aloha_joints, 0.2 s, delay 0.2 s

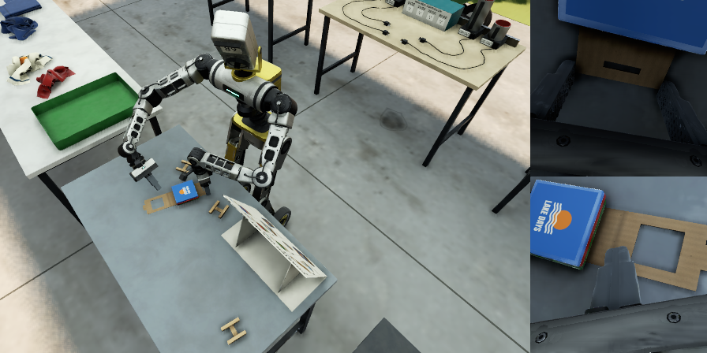R joints 66 35 -79 66 -62 59 -75, 539 -98 60, 2 72 -69, 100 -2 0, 0. L joints 50 17 -70 98 -127 101 44, 380 32 13, -2 1 -100, -46 -89 0, 79. Torso joints 415. Base. Camera 902 823 1256, -47 -39 -79, -63 78 0
[0.865, 0.304, -1.221, 1.716, -2.212, 1.759, 0.762, 0.72, 1.144, 0.609, -1.382, 1.154, -1.077, 1.033, -1.305, 0.00, 0.415, 0.000, 0.000, 0.000]

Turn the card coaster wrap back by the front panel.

[0.860, 0.317, -1.264, 1.804, -2.201, 1.764, 1.013, 0.67, 1.146, 0.610, -1.382, 1.156, -1.077, 1.033, -1.302, 0.00, 0.413, 0.000, 0.000, 0.000]
